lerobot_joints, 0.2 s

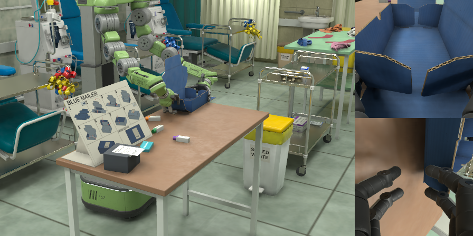R joints 32 30 26 35 106 -149 -50, 553 -301 69, 1 75 -66, 1 66 75, 33, tips 18 -25 146, 18 24 147, -18 24 146, -18 -24 147. L joints 13 11 40 20 113 -120 18, 531 56 34, -1 -97 -25, -100 1 -1, 126, tips 19 93 134, 18 -86 140, -18 -82 141, -18 90 136. Torso joints 690. Base. Camera 1569 -2400 794, -41 86 -32, 90 43 0
{"right_j1.pos": 31.9, "right_j2.pos": 30.1, "right_j3.pos": 26.2, "right_j4.pos": 34.7, "right_j5.pos": 105.7, "right_j6.pos": -149.4, "right_j7.pos": -49.9, "right_grip.pos": 26, "right_thumb_x.pos": 18.1, "right_thumb_y.pos": -24.8, "right_thumb_z.pos": 146.5, "right_index_x.pos": 18.4, "right_index_y.pos": 24.0, "right_index_z.pos": 146.8, "right_middle_x.pos": -18.4, "right_middle_y.pos": 24.1, "right_middle_z.pos": 146.4, "right_ring_x.pos": -18.4, "right_ring_y.pos": -24.2, "right_ring_z.pos": 146.6, "left_j1.pos": 12.7, "left_j2.pos": 10.8, "left_j3.pos": 40.4, "left_j4.pos": 19.6, "left_j5.pos": 112.7, "left_j6.pos": -119.8, "left_j7.pos": 18.3, "left_grip.pos": 100, "left_thumb_x.pos": 18.6, "left_thumb_y.pos": 92.9, "left_thumb_z.pos": 134.2, "left_index_x.pos": 18.4, "left_index_y.pos": -85.8, "left_index_z.pos": 139.7, "left_middle_x.pos": -18.4, "left_middle_y.pos": -82.2, "left_middle_z.pos": 141.3, "left_ring_x.pos": -18.4, "left_ring_y.pos": 89.5, "left_ring_z.pos": 136.1, "t1.pos": 690.0, "forward.pos": 0.0, "left.pos": 0.0, "turn_left.pos": 0.0}

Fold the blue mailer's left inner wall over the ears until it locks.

{"right_j1.pos": 31.9, "right_j2.pos": 30.2, "right_j3.pos": 26.2, "right_j4.pos": 34.7, "right_j5.pos": 105.7, "right_j6.pos": -149.4, "right_j7.pos": -49.9, "right_grip.pos": 26, "right_thumb_x.pos": 18.2, "right_thumb_y.pos": -24.9, "right_thumb_z.pos": 146.4, "right_index_x.pos": 18.4, "right_index_y.pos": 23.5, "right_index_z.pos": 146.2, "right_middle_x.pos": -18.4, "right_middle_y.pos": 23.7, "right_middle_z.pos": 146.6, "right_ring_x.pos": -18.4, "right_ring_y.pos": -24.3, "right_ring_z.pos": 146.6, "left_j1.pos": 12.7, "left_j2.pos": 10.8, "left_j3.pos": 40.3, "left_j4.pos": 19.6, "left_j5.pos": 112.6, "left_j6.pos": -119.8, "left_j7.pos": 18.2, "left_grip.pos": 100, "left_thumb_x.pos": 18.7, "left_thumb_y.pos": 91.9, "left_thumb_z.pos": 134.2, "left_index_x.pos": 18.4, "left_index_y.pos": -84.7, "left_index_z.pos": 140.7, "left_middle_x.pos": -18.4, "left_middle_y.pos": -82.4, "left_middle_z.pos": 141.2, "left_ring_x.pos": -18.4, "left_ring_y.pos": 89.2, "left_ring_z.pos": 137.2, "t1.pos": 690.0, "forward.pos": -0.1, "left.pos": 0.0, "turn_left.pos": 0.0}
